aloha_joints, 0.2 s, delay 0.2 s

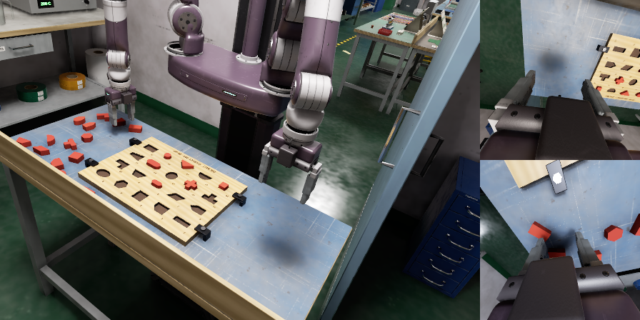R joints 41 7 82 92 -78 -1 -44, 219 -324 61, 0 1 -100, 99 -15 -1, 60. L joints 32 28 9 113 0 30 -32, 372 381 235, 1 0 -100, 0 -100 0, 94. Torso joints 795. Base. Camera 953 564 682, -74 -39 -55, -54 83 15
[0.554, 0.481, 0.165, 1.965, 0.008, 0.523, -0.561, 1.00, 0.718, 0.122, 1.424, 1.609, -1.367, -0.009, -0.772, 0.64, 0.795, 0.000, 0.000, 0.000]

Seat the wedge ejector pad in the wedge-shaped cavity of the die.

[0.554, 0.482, 0.165, 1.965, 0.006, 0.522, -0.559, 1.00, 0.982, 0.261, 1.310, 1.575, -1.478, -0.001, -0.894, 0.64, 0.795, 0.000, 0.000, 0.000]
